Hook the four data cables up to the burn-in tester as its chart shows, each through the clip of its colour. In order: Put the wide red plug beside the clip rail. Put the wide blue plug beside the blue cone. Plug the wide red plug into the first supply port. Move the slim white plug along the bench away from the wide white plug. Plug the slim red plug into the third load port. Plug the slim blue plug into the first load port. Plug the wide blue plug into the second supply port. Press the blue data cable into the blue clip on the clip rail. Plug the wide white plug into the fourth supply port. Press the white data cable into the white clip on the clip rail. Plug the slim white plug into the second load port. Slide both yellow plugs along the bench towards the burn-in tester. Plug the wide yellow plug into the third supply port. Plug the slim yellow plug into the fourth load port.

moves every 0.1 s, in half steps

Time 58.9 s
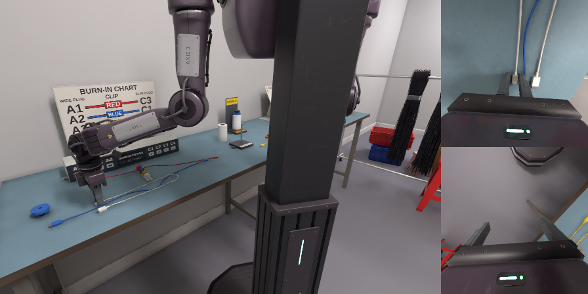C521 R631582502500600500403500523110e594524420 L399607406500600500568500426018e482523394

L502500499500500500482
hold
hold
hold
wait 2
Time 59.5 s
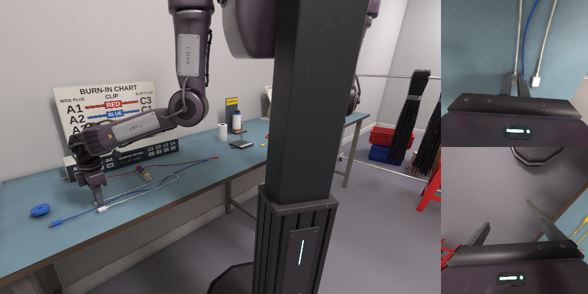C521 R631582502500600500403500523110e594524420 L399607407500600500568500426011e482523394

L502494499
L501476502
L502452506500504500500
L502428519500512500500
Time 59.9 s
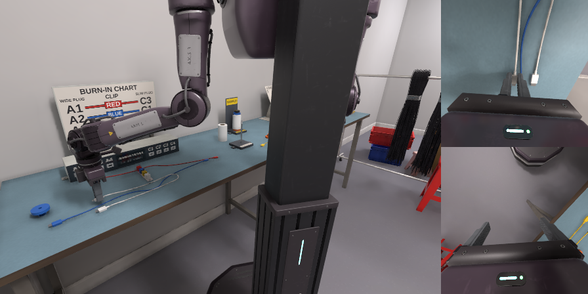C521 R631582502500600500403500523110e594524420 L399602407500600500567500425011e484523395

L502412532500520500500
L500410548500532500500
L499418565500542500500
L497428579499548498500
